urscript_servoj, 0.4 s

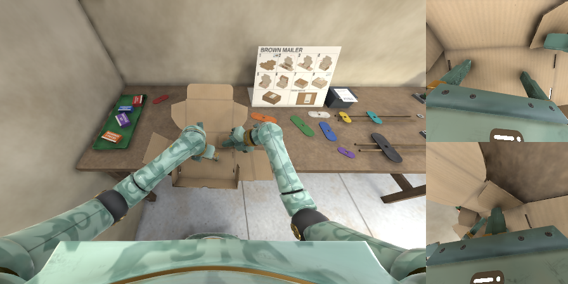R joints 23 5 -13 92 73 -93 64, 511 -55 38, 27 67 -69, -24 -64 -72, 0. L joints 34 11 -49 99 55 -113 71, 464 42 17, 30 -10 -95, -30 -95 0, 109. Torso joints 322. Base. Head 0 54. Camera 143 0 568, 58 0 -81, 0 -100 0
servoj([0.4068, 0.0821, -0.2332, 1.6031, 1.2772, -1.6191, 1.1164]) # right
rq_move(255) # right
servoj([0.5956, 0.1930, -0.8594, 1.7341, 0.9553, -1.9734, 1.2362]) # left
rq_move(2) # left
set_torso([0.322])
set_base([0.000, 0.000, 0.0000])
set_head([-0.0001, 0.9507])

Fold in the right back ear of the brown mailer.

servoj([0.3778, 0.1775, -0.1988, 1.7354, 1.3974, -1.7140, 1.2057]) # right
servoj([0.5916, 0.1952, -0.8682, 1.7065, 0.9402, -1.9328, 1.2159]) # left
rq_move(0) # left
set_base([0.000, 0.000, 0.0002])
set_head([0.0018, 0.9509])
